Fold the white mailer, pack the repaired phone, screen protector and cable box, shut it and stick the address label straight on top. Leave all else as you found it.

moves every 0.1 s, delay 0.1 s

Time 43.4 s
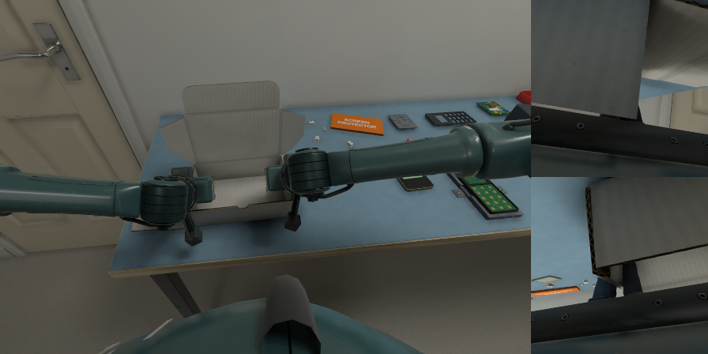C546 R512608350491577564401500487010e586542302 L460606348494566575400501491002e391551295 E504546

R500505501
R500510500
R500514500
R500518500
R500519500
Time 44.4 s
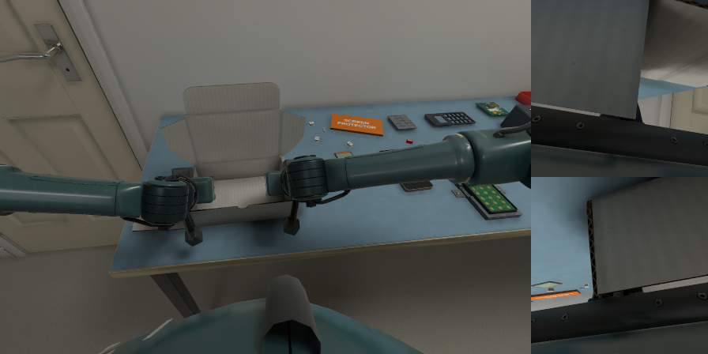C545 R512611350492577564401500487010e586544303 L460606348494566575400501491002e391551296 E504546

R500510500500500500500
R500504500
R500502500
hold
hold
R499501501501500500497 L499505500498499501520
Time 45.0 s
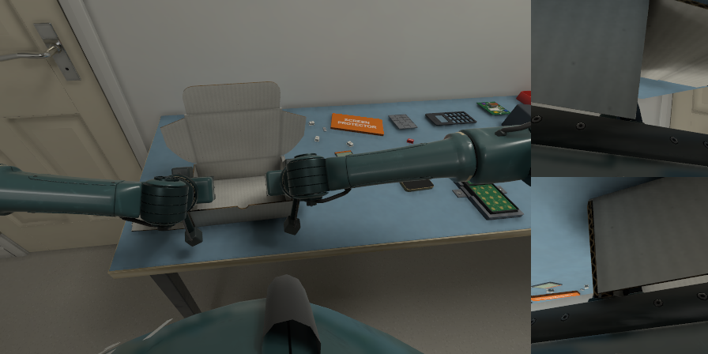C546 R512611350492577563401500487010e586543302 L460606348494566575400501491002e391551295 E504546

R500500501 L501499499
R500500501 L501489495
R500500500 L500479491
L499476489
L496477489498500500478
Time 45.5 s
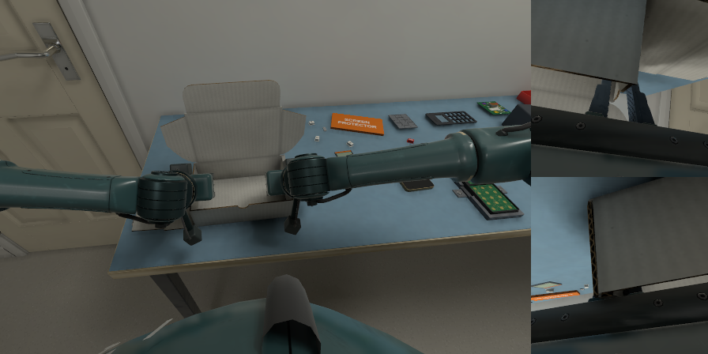C546 R512611350492577563401500487009e586543302 L460600344493567574400500490022e390548295 E504546

L484483491488499499500
L472489492477499498500
L465496494472499497500
L464502496471499497500
L465508498471498497500
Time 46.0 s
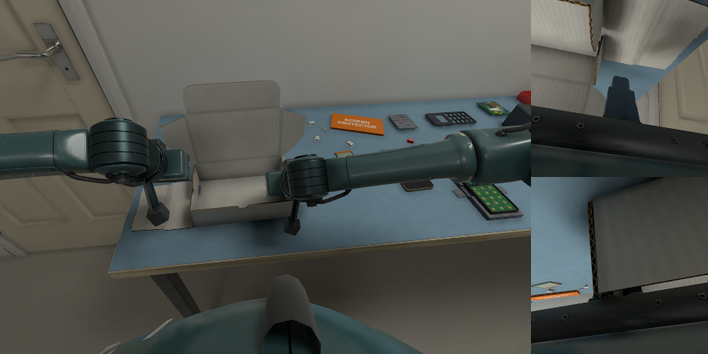C546 R512611350492577563401500487009e586544302 L446593340495590543401499489000e380539284 E504546

L465512499472498496500
R500500500501500501500 L465513500473499497500
R500500500500500503500 L465514500476500497500
R501500501500500504500 L468521502486500498500
R501500501500500503500 L472530503495500500500
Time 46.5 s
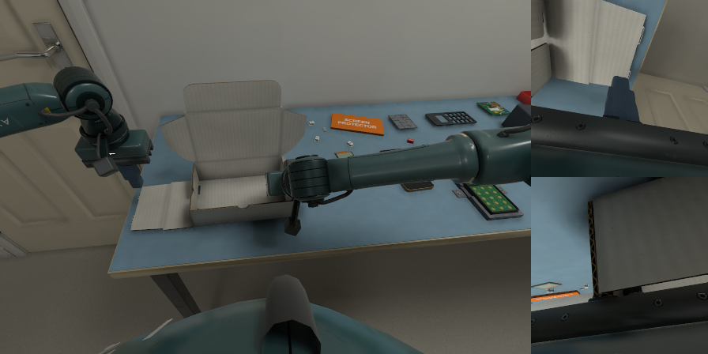C546 R512611349490577563401497487009e588544301 L428599340500600501401500488000e379540282 E504546

R500500500500500502500 L483531502
L495526501
L505515501
L511504501
L510495501
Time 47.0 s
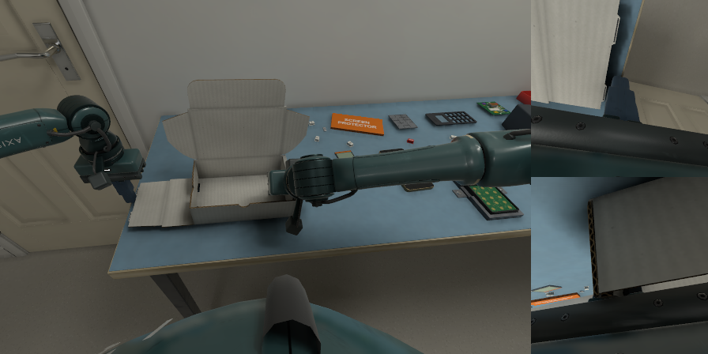C546 R512611349488577563401495487009e588544301 L424612341500600499401500488000e380544283 E504546

L508488501501500499500
R498501500501500499500 L511483501506500495500
R497501500501500498500 L514480502511500491500
R497502500501500498500 L517481502512500488500
R497503500501500498500 L518483502511499486510
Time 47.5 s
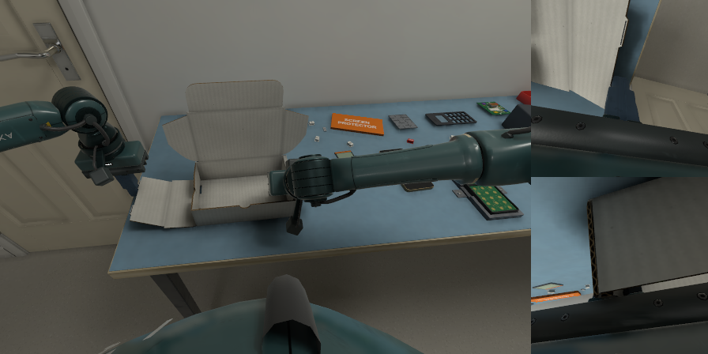C546 R513611350491577563401499487009e587544302 L429604342508599510401509487000e376542278 E504546

L518488502511498484509
L518492502511498483522
L518495501511498484500
L518497501511497485536
L517498502511496485500
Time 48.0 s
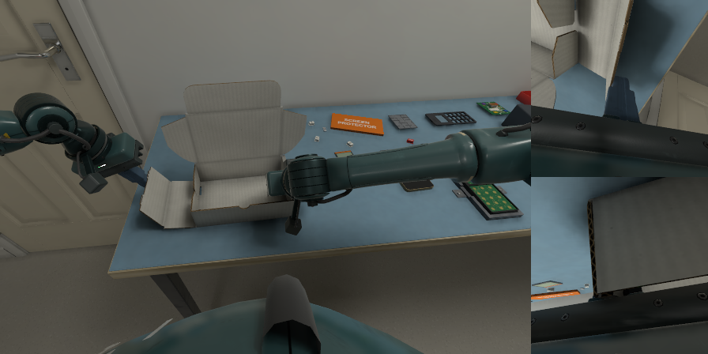C546 R512611350492577563401501487009e586543302 L438599343534589531409539488006e371542267 E504546

L516500502511495486540
L514501502512494489500
L514501502513493492536
L515500502513492495500
L516500501512491498524
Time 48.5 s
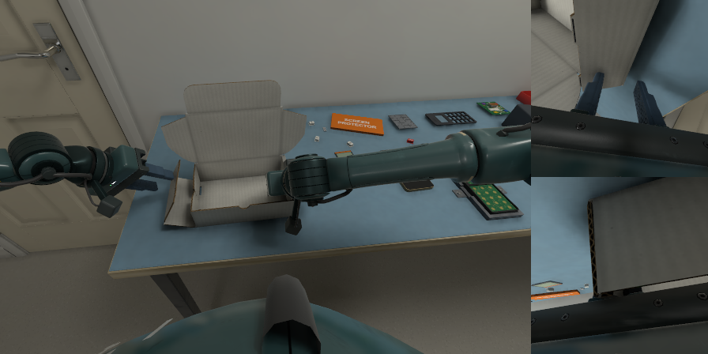C546 R512611350492577563401501487009e586543302 L446599344546570554420560490051e369544262 E504546

L518498501510492501500
L519497502509494504500e507508517
L520497504505496508500
L521496504501498511496
L520498504498500514500
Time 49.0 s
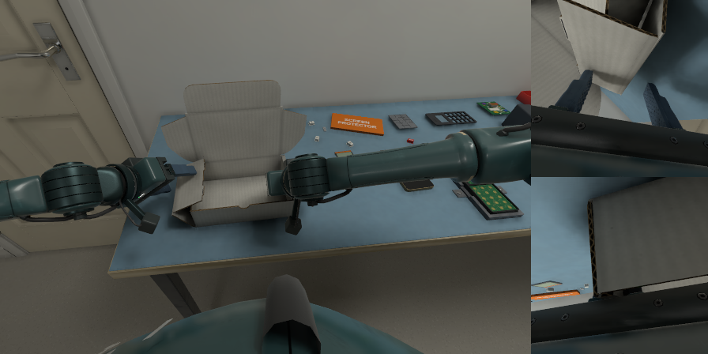C546 R512611350492577563401501487009e586543302 L456597345534564569417555489070e374548272 E504546

L518500503498500516492
L514503503498500518500
L510506502497500518490
L505507501497500518500
L501509500497500518492
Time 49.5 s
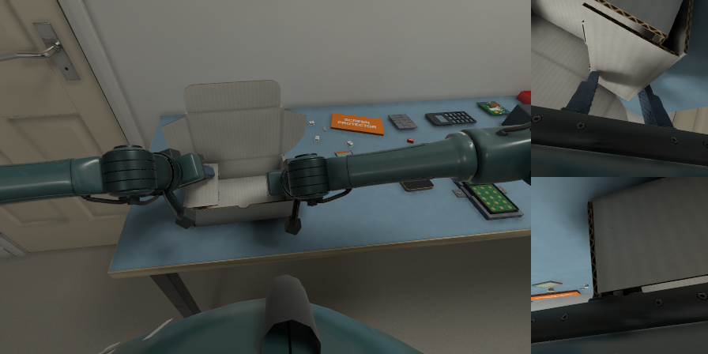C546 R512611350492577563401501487009e586543302 L464598346512574566404526488048e387550290 E504546

L499512500497500518500
L498514500497500517496
L497515500498500510500
L497518499499500503494
L495514499
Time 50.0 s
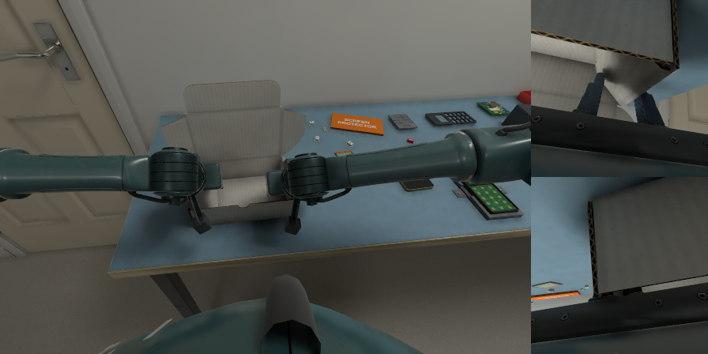C546 R512611350492578563401500487009e586543302 L464604346492577564401500487036e395552298 E504546

L495509499499500500491
L494503500
L494500500500500500490
L494499500500500500490
L494499500500500501490
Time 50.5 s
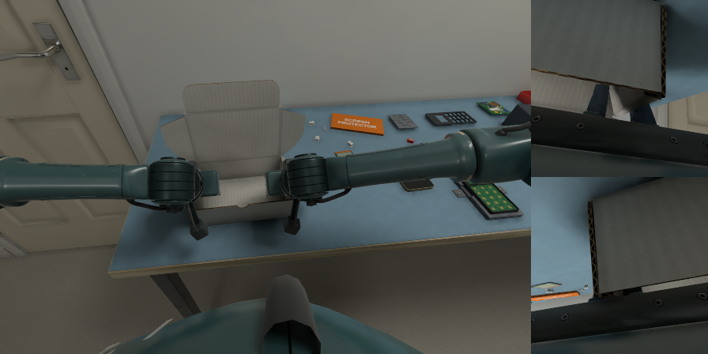C546 R512611350492577563401500487009e586543302 L462606345493577564401501488023e392552295 E504546

L495500500499500502490
L496500501499500502490
L498500501500500502491
hold
L500501500
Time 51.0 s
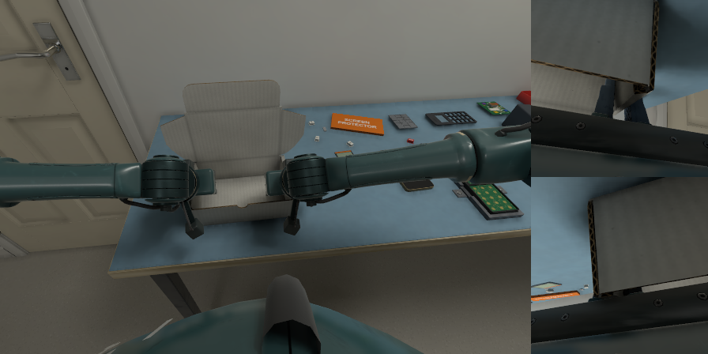C546 R512611350492577563401500487009e586544302 L461605345493577564401501488011e392552295 E504546

hold
R500502501501500500507 L500501500
L500505499
L500510499
R500505500 L500514499
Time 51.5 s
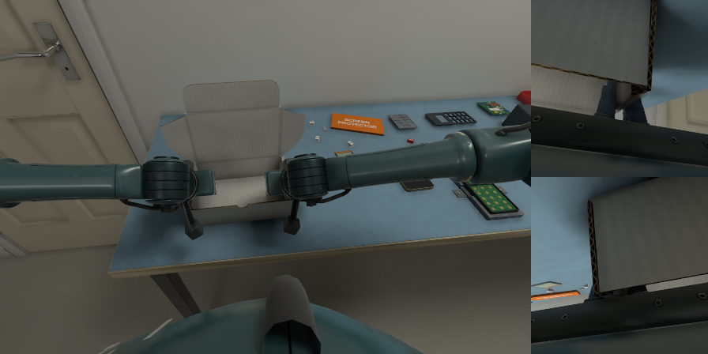C546 R512611350492577563401500487016e586544302 L460606346493576564401501488010e392552295 E504546

R500507500 L500518499498500501500
R500510500 L500520499
R501513500 L500518499
L500517500
L500516500
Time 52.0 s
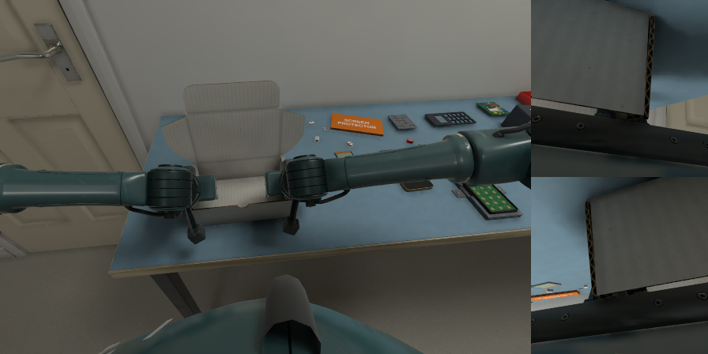C545 R512612350491577563401500487016e586544303 L460609346492576564401500487010e392554296 E504546

R501508500 L500516500
R501504501 L500514501
R501502501 L500508501
R501500501 L500501501
L500500502
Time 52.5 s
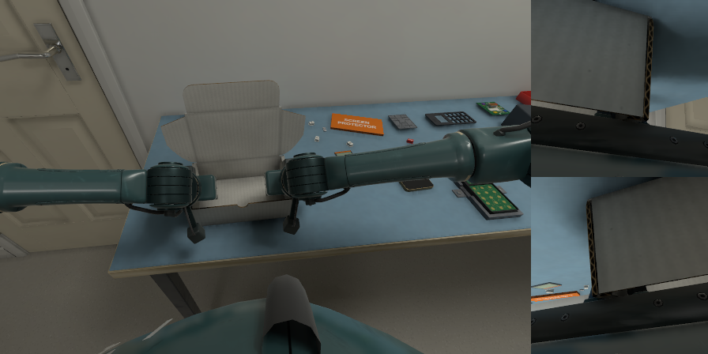C546 R512611350492578563401500487016e586543302 L460609345492578562401500487010e392553295 E504546

L500499502
hold
L500500501
hold
R500502500
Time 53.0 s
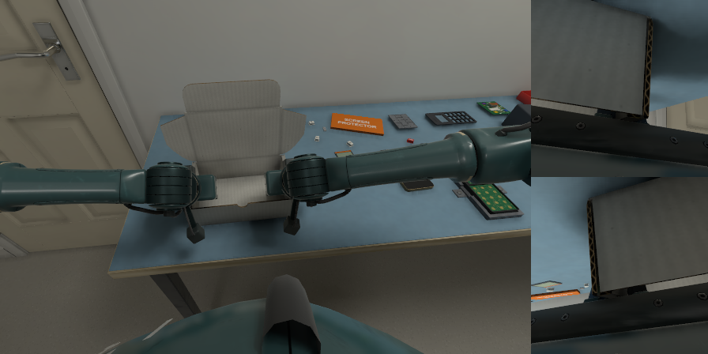C546 R512611350492577564401500487016e586543302 L460609345492577563401500488010e392554295 E504546

L500501501
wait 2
R500501500500500500512 L500501501501500500519
R500498500 L500498501
R500490496 L500490497
R501480492 L501480493
R502469487 L502469488e498483502
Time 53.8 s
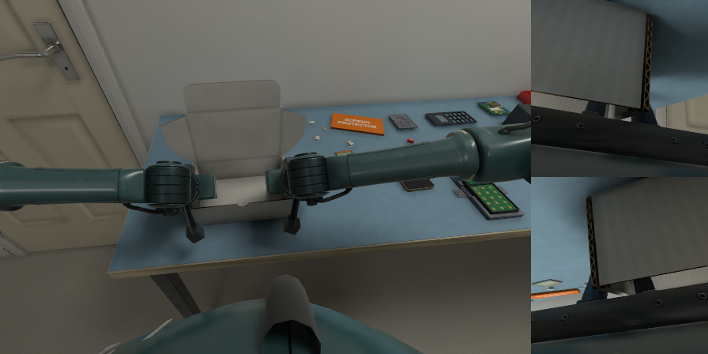C546 R512608348492577564401500487028e587541302 L460606344492577563401500488029e391552295 E504546

R502462484 L502461484e499481502
R505462483 L500461482
R509467482499502500500 L497467483499498499500
R520480479495512504500 L492480486495489496500
R531491475491523508500 L488491488491479492500
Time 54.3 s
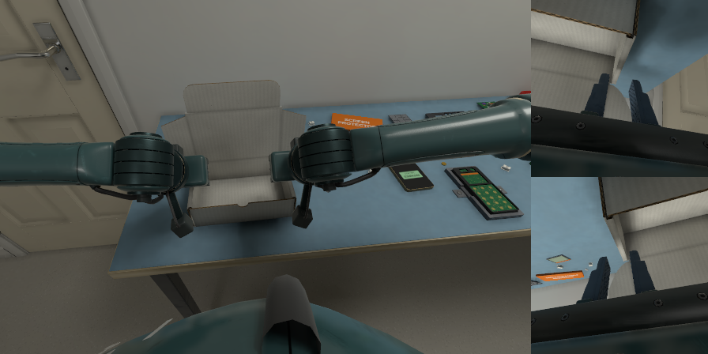C546 R516589339493577563400499491028e594531298 L460587335492578562401501485029e390544295 E504546

R536496474489527509500 L486496489489475490500
R536497473488528509500 L486497489488475489500
R535497473488529509500 L486497489488475489500
R536497473488529509500 L487497489488475490500
R535497472488529509500 L487496489488475490500
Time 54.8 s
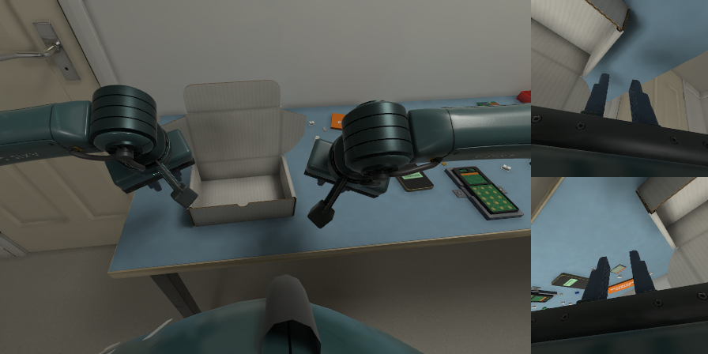C546 R535586324508589545411486543028e607532290 L452585329485592537420511441029e387543292 E504546

R535496472488528509500 L488496489488475490500
R534496472488528509500 L488496489488475490500
R534496472488529509500 L488495489488475490500
R533496472488529509500 L489495489489475489500
R533495472488528509500 L490495489490477490500
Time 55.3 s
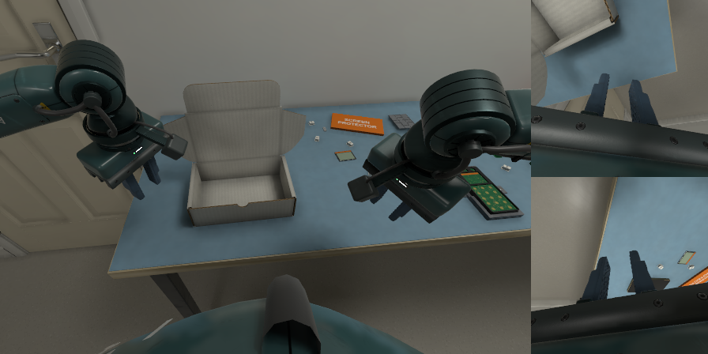C546 R554583309509598519450488586028e622533273 L446582323493599508459505409029e382543286 E504546

R533495473488527509500 L494497493493486494500
R530495475490525508500
R518497485494516504500
R505499495
R500500500499501500500
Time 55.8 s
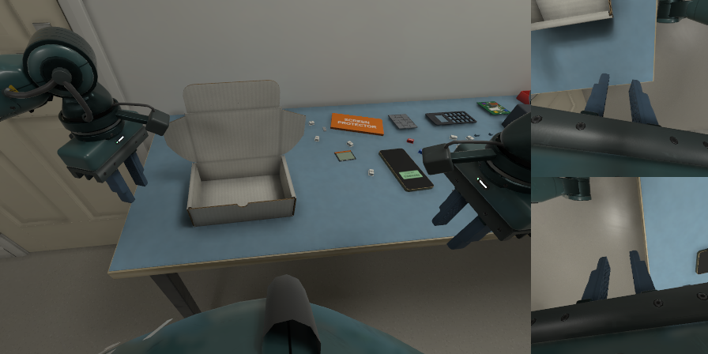C546 R567581297500600500489500599028e630534256 L444581320500600500476500403029e380543283 E504546

hold
hold
hold
hold
B500499502
B499495509
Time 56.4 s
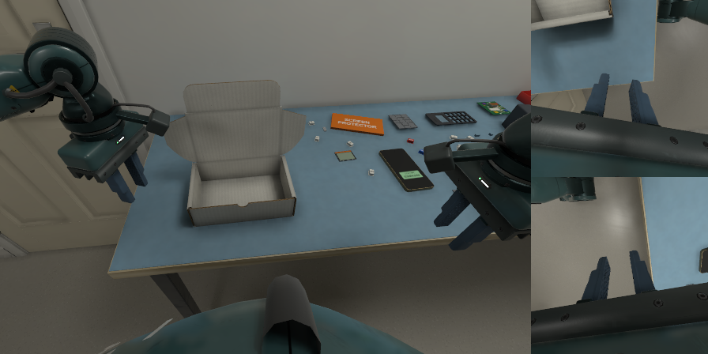C546 R567581297500600500490500599028e630534256 L444581320500600500475500403029e380543283 E504546

B498491519
B498486529
B498481538
B497477547
B497474554
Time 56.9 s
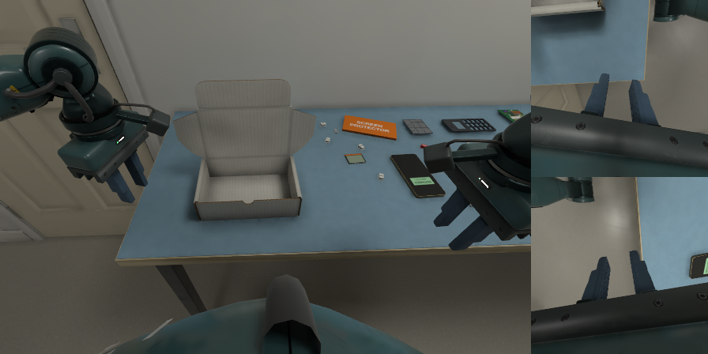C546 R567581297500600500490500599028e631534259 L444581320500600500475500403029e380543281 E504546

B497470561
B496468566
B496466571
B496464574
B497463575
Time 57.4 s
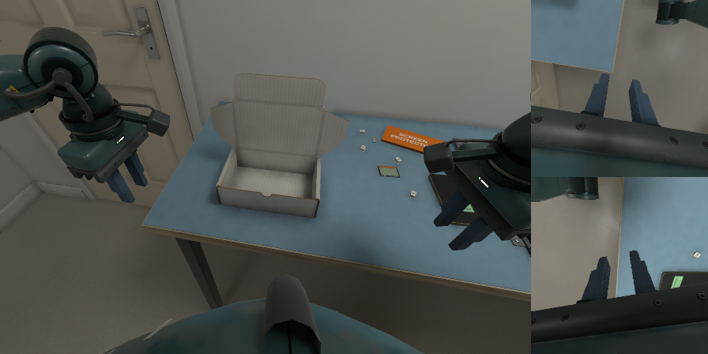C546 R567581297500600500490500599028e630534257 L444581320500600500475500403029e380543283 E504546

B497463575
B496464574
B496466571
B497467568
B497469564
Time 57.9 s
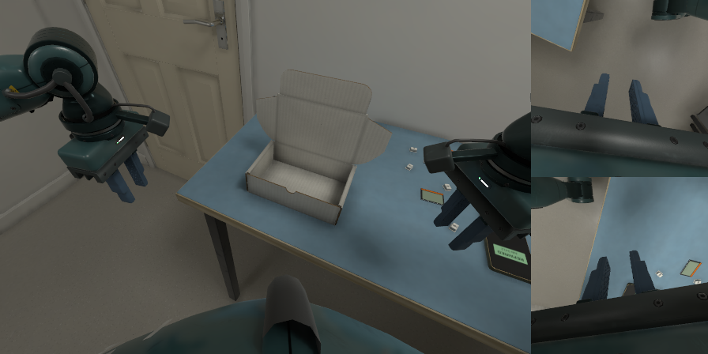C546 R567581297500600500490500599028e631534260 L444581320500600500475500403029e380543280 E504546

B497472557
B497476550
B497480542
B498484533
B498489524
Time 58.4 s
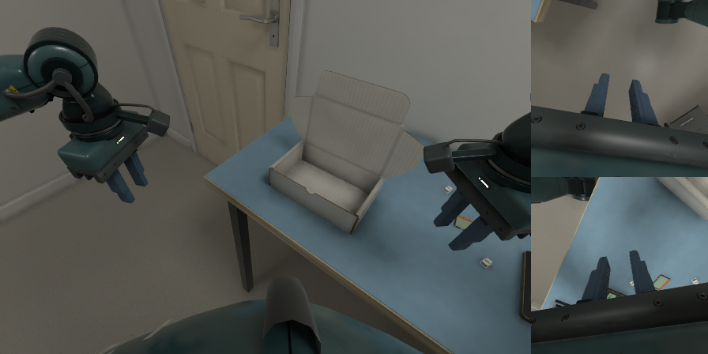C546 R567581297500600500490500599028e630534257 L444581320500600500475500403029e380543283 E504546

B499494514
hold
hold
hold
hold
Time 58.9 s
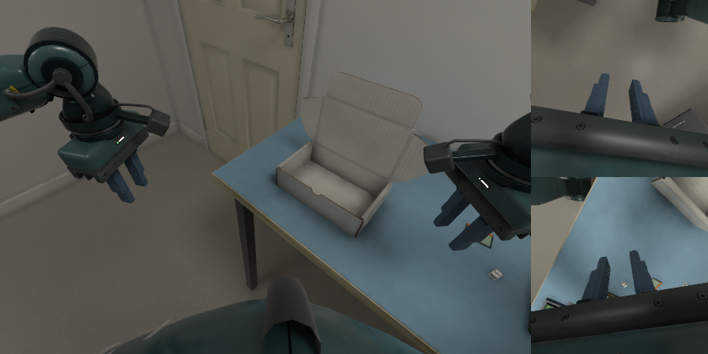C546 R567581297500600500490500599028e630534257 L444581320500600500475500403029e380543283 E504546

R511502497500513500500
R522505495500527500500
R527506493500532500500
R526506493500531500540
R525506494500531500540
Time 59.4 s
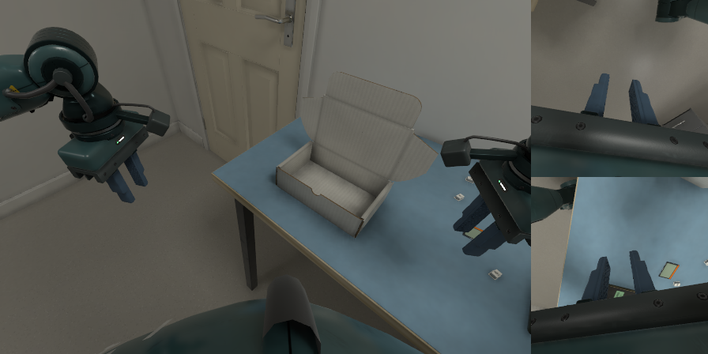C546 R577583294500600500528500596029e633536244 L444581320500600500475500403029e380543283 E504546

R526505494500531500540
R526505494500531500540
R526506494500532500540
R525506494500531500540
R525506494500531500500
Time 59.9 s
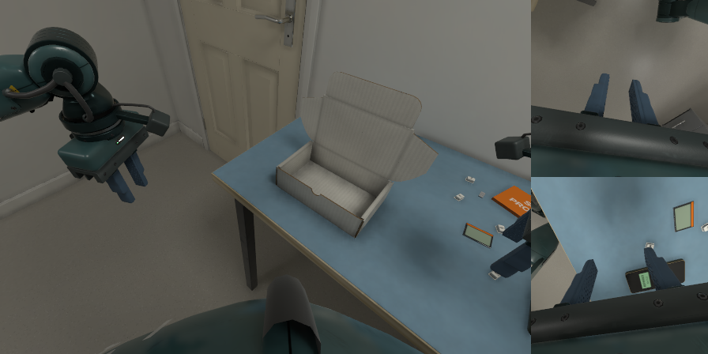C546 R591586291500600500578500563074e635537229 L444581320500600500475500403029e380543283 E504546

R526505494500531500500
R526506493500531500500
R525507494500531500500
R525508494500531500500e498501482
R524510494500531500500e498502483
